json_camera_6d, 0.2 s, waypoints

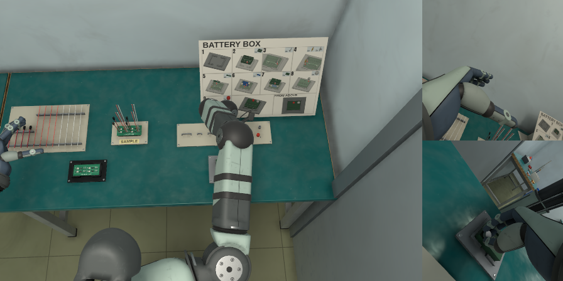R 75 66 1323, 0 40 92, 16 91 -39, 5, tips 8 30 103, 21 47 105, 4 50 105, -8 35 47. L -456 -12 976, 80 -51 33, 58 79 -20, 81, tips 13 10 103, 18 -89 104, 3 -89 105, -11 -90 102. Base. Camera 1279, 0 -40 -92
{"right": {"position": [0.075, 0.066, 1.323], "rotation": [0.988, -0.144, 0.061, 0.157, 0.906, -0.393], "gripper": 0.005, "thumb": [0.008, 0.030, 0.103], "index": [0.021, 0.047, 0.105], "middle": [0.004, 0.050, 0.105], "ring": [-0.008, 0.035, 0.047]}, "left": {"position": [-0.456, -0.012, 0.976], "rotation": [0.159, -0.347, -0.924, 0.580, 0.790, -0.197], "gripper": 0.081, "thumb": [0.013, 0.010, 0.103], "index": [0.018, -0.089, 0.104], "middle": [0.003, -0.089, 0.105], "ring": [-0.011, -0.090, 0.102]}, "base": [0.000, 0.000, 0.000]}

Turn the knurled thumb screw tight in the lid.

{"right": {"position": [0.074, 0.067, 1.322], "rotation": [0.992, -0.113, 0.049, 0.123, 0.910, -0.396], "gripper": 0.000, "thumb": [0.017, 0.044, 0.098], "index": [0.019, 0.041, 0.102], "middle": [0.004, 0.043, 0.102], "ring": [-0.008, 0.036, 0.047]}, "left": {"position": [-0.457, -0.011, 0.976], "rotation": [0.158, -0.345, -0.925, 0.581, 0.790, -0.196], "gripper": 0.081, "thumb": [0.013, 0.010, 0.103], "index": [0.018, -0.089, 0.104], "middle": [0.003, -0.089, 0.105], "ring": [-0.011, -0.090, 0.102]}, "base": [0.000, 0.000, 0.000]}
